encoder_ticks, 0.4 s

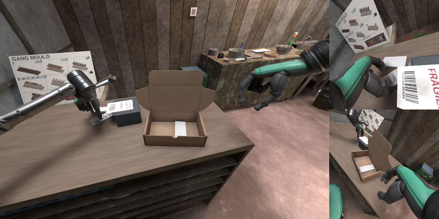R joints 75 68 -44 108 105 -79 2, 463 -213 209, -17 19 -97, 74 67 0, 30, tips 15 24 124, 24 69 125, 6 69 125, -10 40 66, -21 39 60. L joints 64 63 -53 105 40 -95 82, 544 372 57, 0 0 -100, -64 -77 0, 58, tips 15 -10 124, 24 -83 125, 6 -83 125, -10 -40 66, -22 -39 60. Torso joints 240. Base. Head 6 32. Camera 146 9 423, 77 8 -63, 10 -100 -1
2904,2821,1543,3277,3245,1145,2066,30,15,24,124,24,69,125,6,69,125,-10,40,66,-21,39,60,2771,2759,1442,3239,2500,964,2979,58,15,-10,124,24,-83,125,6,-83,125,-10,-40,66,-22,-39,60,240,0,0,2048,2112,2408

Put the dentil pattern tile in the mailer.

2904,2821,1543,3277,3244,1145,2065,30,15,25,124,24,69,125,6,69,125,-10,40,67,-21,39,60,2736,2754,1428,3229,2473,1003,2996,39,15,-22,124,24,-73,125,6,-73,125,-10,-40,66,-21,-39,59,240,0,0,2048,2111,2408
